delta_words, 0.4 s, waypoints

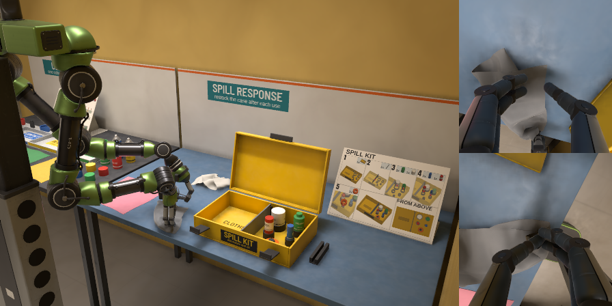R -243 874 1425, 0 100 0, -14 0 -99, 0, tips 0 3 142, 12 13 146, -12 16 145. L -222 856 1588, 0 100 1, 97 0 -26, 26, tips 0 22 145, 12 -21 146, -12 -21 147. Base. Camera 1736, 0 38 93, 100 1 0

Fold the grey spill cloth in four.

R right 0 open 1t500512491i500486494m500488496 L down 20 away 5 ccw 8 tipleft 1 close 9t500493498i500506498m500506498 B499501500
